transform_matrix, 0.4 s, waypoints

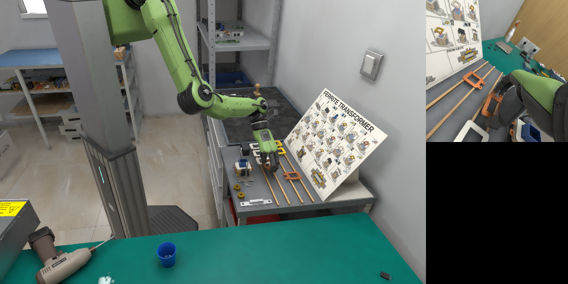R 277 -510 895, 3 -5 -100, -52 -86 3, 60, tips 15 8 125, 24 82 126, 6 82 125, -10 38 62. Base. Camera -446 -931 1519, 59 59 -54, 70 -71 -1
matrix: 0.856 -0.516 0.028 0.277 -0.514 -0.856 -0.049 -0.510 0.049 0.028 -0.998 0.895; gripper: 0.060; thumb: 0.015 0.008 0.125; index: 0.024 0.082 0.126; middle: 0.006 0.082 0.125; ring: -0.010 0.038 0.062
base: 0.000 0.000 0.000

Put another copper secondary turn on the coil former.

matrix: 0.945 -0.326 0.038 0.279 -0.325 -0.945 -0.040 -0.495 0.049 0.026 -0.998 0.925; gripper: 0.045; thumb: 0.015 0.020 0.124; index: 0.024 0.077 0.125; middle: 0.006 0.076 0.124
